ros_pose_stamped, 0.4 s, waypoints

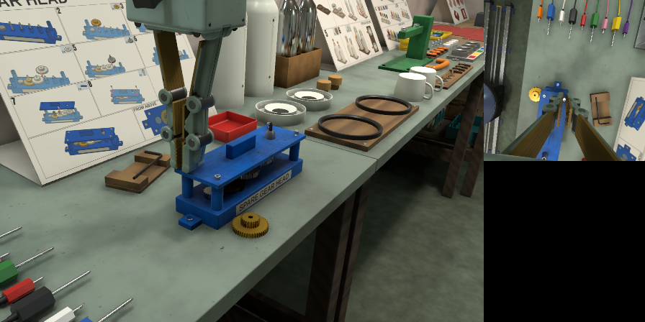R 838 386 92, 0 0 -100, 100 5 0, 7. Base. Camera 464 774 331, 53 -73 -42, -80 -60 4
pose: {position: {x: 0.8378, y: 0.3858, z: 0.0918}, orientation: {x: 0.688, y: 0.725, z: 0.002, w: 0.000}}
gripper: {position: 0.0073}
base: {forward: 0.0000, left: 0.0000, turn_left: 0.000}

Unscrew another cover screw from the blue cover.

pose: {position: {x: 0.8378, y: 0.3858, z: 0.0918}, orientation: {x: 0.421, y: 0.907, z: 0.001, w: -0.002}}
gripper: {position: 0.0065}
